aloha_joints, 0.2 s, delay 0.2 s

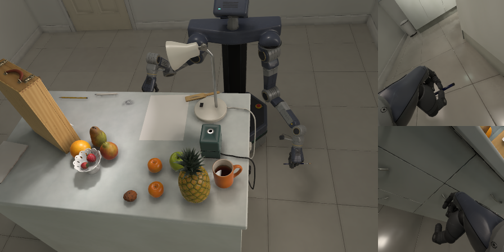R joints 103 55 -47 118 65 -103 3, 315 -469 720, 0 0 -100, 97 -26 0, 27, tips 16 18 107, 16 76 108, 6 43 74, -10 40 66, -21 39 60. L joints 37 14 -3 58 -146 46 139, 480 374 304, 2 -17 -98, -99 -14 0, 0, tips 17 -36 106, 19 -52 108, 7 -45 63, -11 -43 56, -22 -42 52. Torso joints 254. Camera 1545 95 1955, -62 -19 -76, -15 98 -13
[0.651, 0.241, -0.051, 1.019, -2.552, 0.807, 2.425, 0.00, 0.017, -0.036, 0.106, 0.019, -0.052, 0.108, 0.007, -0.045, 0.063, -0.011, -0.043, 0.056, -0.022, -0.042, 0.052, 1.797, 0.968, -0.814, 2.051, 1.131, -1.793, 0.057, 0.28, 0.016, 0.018, 0.107, 0.016, 0.076, 0.108, 0.006, 0.043, 0.074, -0.010, 0.040, 0.066, -0.021, 0.039, 0.060, 0.254]

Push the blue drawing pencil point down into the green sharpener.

[0.651, 0.247, -0.052, 0.992, -2.541, 0.791, 2.410, 0.00, 0.018, -0.042, 0.103, 0.020, -0.046, 0.104, 0.007, -0.045, 0.063, -0.011, -0.043, 0.056, -0.022, -0.041, 0.052, 1.804, 0.950, -0.825, 2.056, 1.118, -1.786, 0.047, 0.28, 0.016, 0.018, 0.107, 0.016, 0.075, 0.108, 0.006, 0.043, 0.074, -0.010, 0.040, 0.066, -0.021, 0.039, 0.060, 0.296]
